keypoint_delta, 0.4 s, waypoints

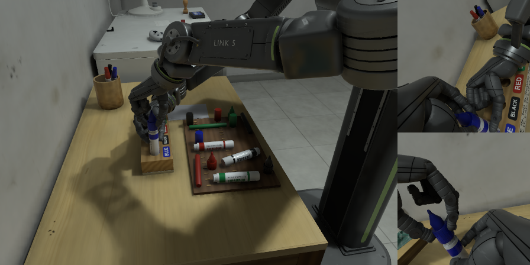R -109 367 554, 31 34 -89, -94 -2 -33, 8, tips 13 25 104, 13 53 105, 6 38 53, -8 34 48, -18 34 44. L -106 320 551, -2 100 -5, 89 0 -45, 15, tips 12 -24 104, 20 -52 105, 5 -52 105, -8 -36 47, -18 -35 43. Base. Camera 1195, -1 54 84, 100 1 0

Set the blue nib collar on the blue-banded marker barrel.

R501501500490498496506499502t501511497i502490497m500500500r500500500l500500500 L513502495444497503501497513t501488497i499505498m501505498r500501500l501501501 B501500500
